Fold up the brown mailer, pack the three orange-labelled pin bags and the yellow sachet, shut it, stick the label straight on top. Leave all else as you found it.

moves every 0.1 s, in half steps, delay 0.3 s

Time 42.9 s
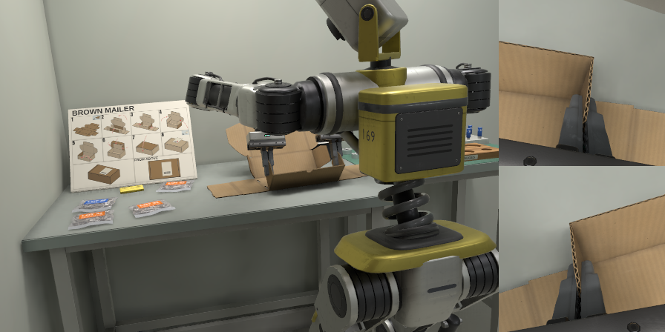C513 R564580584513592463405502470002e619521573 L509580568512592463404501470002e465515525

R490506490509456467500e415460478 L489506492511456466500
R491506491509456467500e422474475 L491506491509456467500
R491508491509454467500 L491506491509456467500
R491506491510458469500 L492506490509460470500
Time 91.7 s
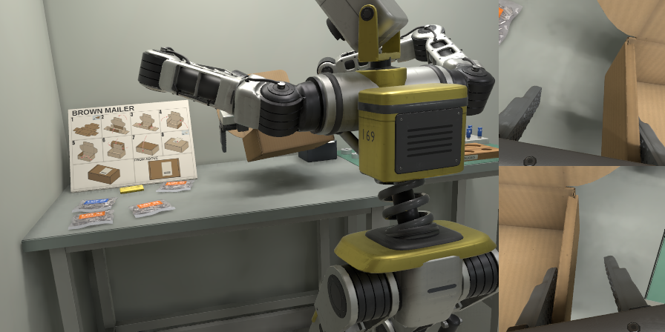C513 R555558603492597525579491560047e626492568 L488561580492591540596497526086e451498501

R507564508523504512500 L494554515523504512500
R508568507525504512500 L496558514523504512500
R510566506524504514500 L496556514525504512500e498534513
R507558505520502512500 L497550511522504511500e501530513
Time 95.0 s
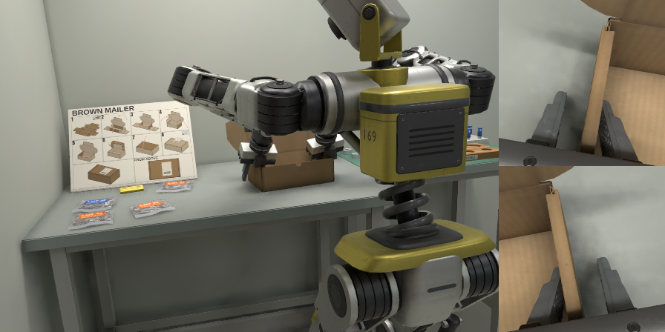C513 R556588606499586550595485528034e619506572 L495588589473586543595516527034e462509522

hold
hold
hold
hold
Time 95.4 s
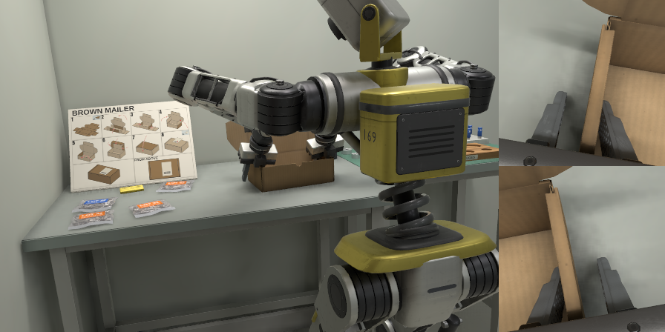C513 R556588606499587550595485528034e619507572 L495588589473586542595516527034e462509522

hold
hold
R506534506505498497520 L491536500505500504520
hold
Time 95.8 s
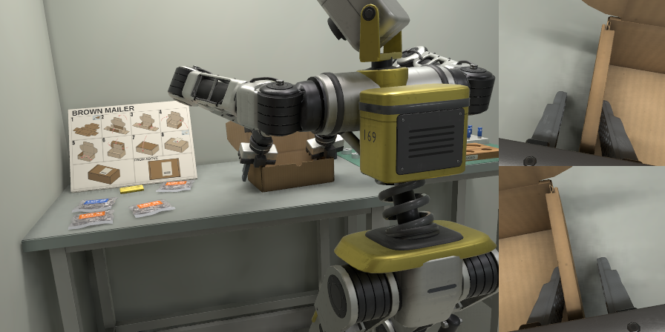C513 R556588606499587550595485528034e619507572 L495588589473586542595516527034e463509522

R506534506508500498500
Re489510501
R505532504 L492532502
R505516504 L492516502
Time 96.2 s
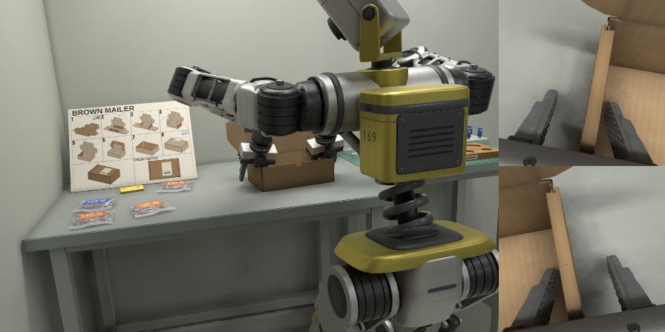C513 R556588606499587549595485528054e619507572 L495588589473586543595516527054e462509522

R505496504 L492496502
R503472505 L492472502506500506500
R503452505 L495452503e497472490
R500462500 L501462502e498476492
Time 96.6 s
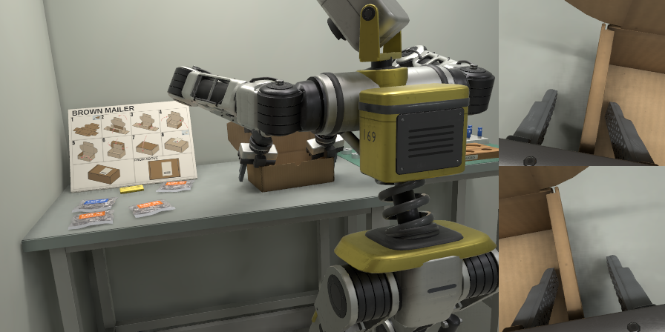C513 R556588606500587549595484528054e619505572 L495588588473587542595516527054e462508522

Le502490499
R498502501
hold
R498496501 L502496499
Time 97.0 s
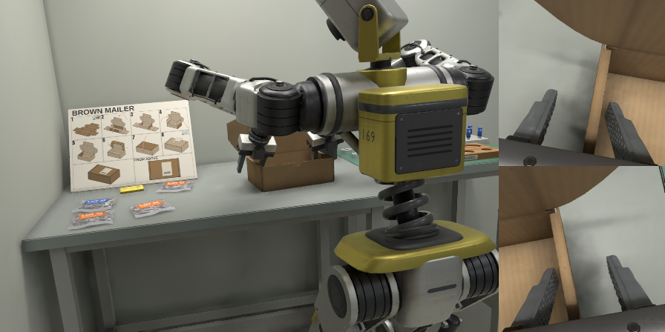C513 R556581606500586552595483528054e620501571 L494581589471585544594518528054e462504520

R496464500e501476493 L505464502
R492426498500498500496e507456487 L507424501500500500507
R494416494495492498500e517456486 L497418486502500495500
R504428495486484496500 L479436470499500487519
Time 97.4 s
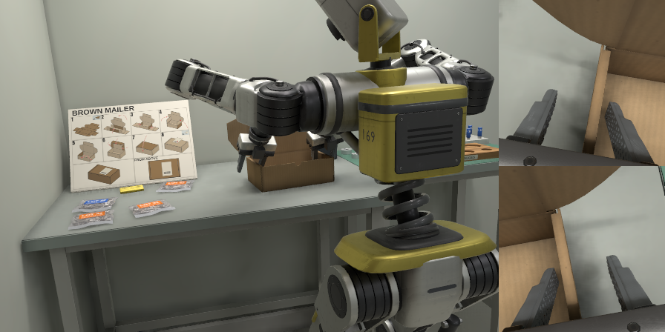C513 R556580607500585552595483528054e620499570 L494580589471585544594518528054e462502520

R514446497479472491500 L451464452498498480500
R525462495471460489497 L425484439499498478509
R530468492468456488500 L406498449497498481500
R533470493468454488500 L393506472493498488508e461526417
